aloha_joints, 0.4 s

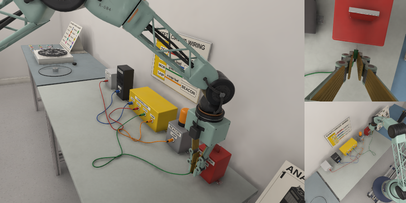R joints 61 51 74 1 54 -31, 501 -829 67, 3 -1 -100, -51 -86 0, 11. Torso joints 49. Base. Camera -106 -872 626, 82 34 -46, 43 -90 11
[1.060, 0.886, 1.285, 0.019, 0.947, -0.538, 0.06, 0.049, 0.000, 0.000, 0.000]

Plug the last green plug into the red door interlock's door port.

[1.058, 0.886, 1.284, 0.022, 0.942, -0.539, 0.00, 0.049, 0.000, 0.000, 0.000]
